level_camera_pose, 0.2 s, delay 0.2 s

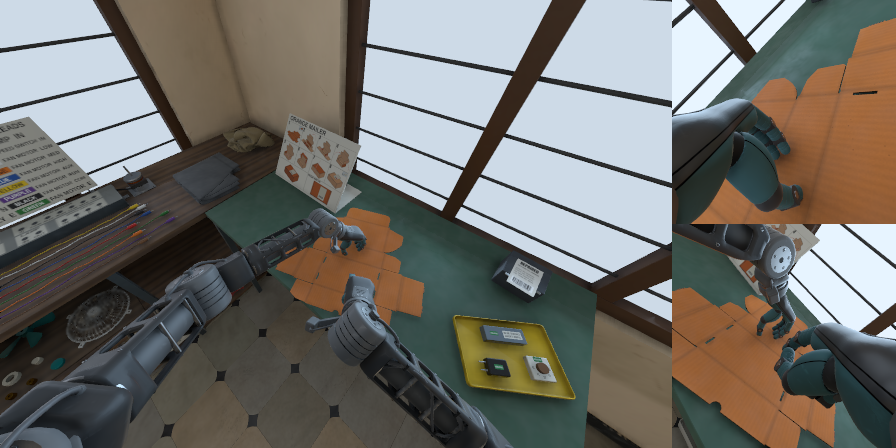R 45 580 224, 2 100 9, 21 -10 97, 0, tips 33 78 95, 29 111 121, 6 40 64, -10 38 59. L 62 709 471, 0 100 0, -91 0 -43, 40, tips 15 -19 124, 21 -73 125, 4 -75 125, -12 -77 122. Base. Camera 726, 0 76 65, 100 0 0
R511645306502600509521490597000t500500500i500500500m500500500r500500500 L516677368500600500409500457040t500500500i500500500m500500500r500500500 B500500500

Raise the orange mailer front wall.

R508654298t500500501i500499500 L515680367500600500409500457042t499500500i500497501m500499500
